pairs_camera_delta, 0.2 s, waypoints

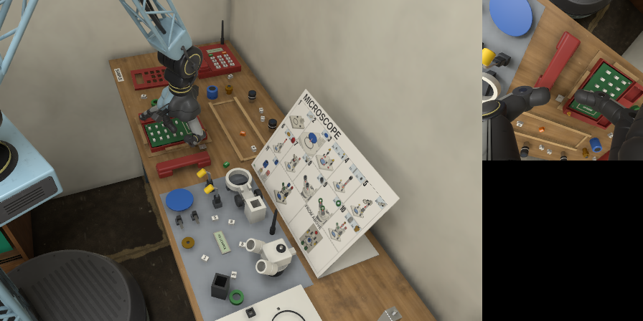R -178 -73 1171, -11 64 76, -77 -53 34, 34, tips 0 -30 158, 30 125 157, 0 28 161, -30 125 157. Base. Camera 933, 5 -69 -72

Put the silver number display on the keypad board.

position x=+18 y=+22 z=-36 rotation rx=-0.9 ry=+13.1 rz=+13.8 grip=+1 thumb thumb_x=+0 thumb_y=+0 thumb_z=+0 index index_x=+0 index_y=+0 index_z=+0 middle middle_x=+0 middle_y=+0 middle_z=+0 ring ring_x=+0 ring_y=+0 ring_z=+0 | base forward=+0 left=+0 turn_left=+0.0
